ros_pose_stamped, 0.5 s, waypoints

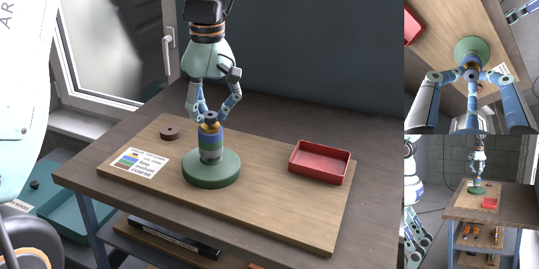R 455 38 152, 1 0 -100, -41 91 0, 23, tips 0 -21 147, 10 16 145, -14 11 145. Base. Camera -65 -233 494, 73 40 -55, 47 -88 -3
pose: {position: {x: 0.4549, y: 0.0384, z: 0.1519}, orientation: {x: -0.210, y: 0.978, z: -0.001, w: 0.004}}
gripper: {position: 0.0227}
thumb: {thumb_x: 0.0000, thumb_y: -0.0213, thumb_z: 0.1467}
index: {index_x: 0.0105, index_y: 0.0165, index_z: 0.1449}
middle: {middle_x: -0.0137, middle_y: 0.0105, middle_z: 0.1447}
base: {forward: 0.0000, left: 0.0000, turn_left: 0.000}

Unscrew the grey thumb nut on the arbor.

pose: {position: {x: 0.4520, y: 0.0369, z: 0.1537}, orientation: {x: -0.653, y: 0.757, z: -0.003, w: -0.001}}
gripper: {position: 0.0071}
thumb: {thumb_x: -0.0010, thumb_y: -0.0042, thumb_z: 0.1382}
index: {index_x: 0.0062, index_y: -0.0065, index_z: 0.1378}
middle: {middle_x: -0.0032, middle_y: 0.0014, middle_z: 0.1383}
base: {forward: -0.0004, left: -0.0002, turn_left: -0.001}
